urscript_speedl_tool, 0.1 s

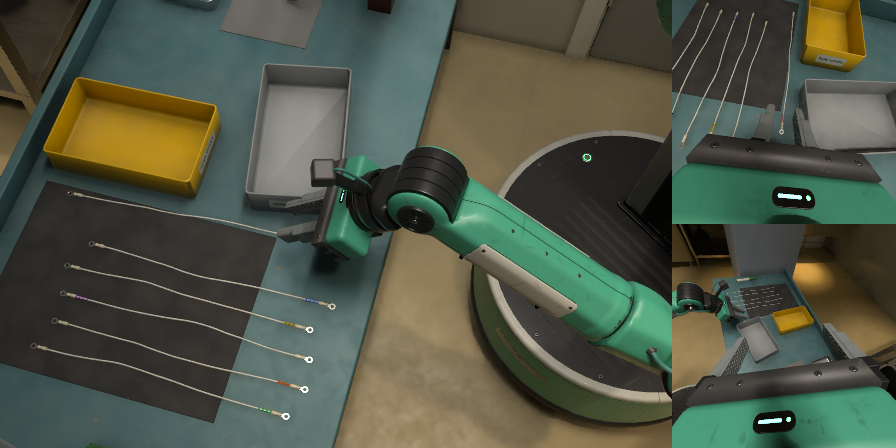R 1 594 766, -60 52 -61, -80 -32 51, 110. L -65 919 450, -72 68 17, 24 1 97, 27. Camera 975, -1 90 44, 100 1 0

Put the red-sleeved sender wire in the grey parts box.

speedl(in_tool([0.000, 0.000, 0.000, 0.00, 0.00, 0.00]), a=5) # right
rq_move(0) # right
speedl(in_tool([-0.022, 0.025, 0.047, 0.00, -0.04, -0.05]), a=5) # left
rq_move(192) # left
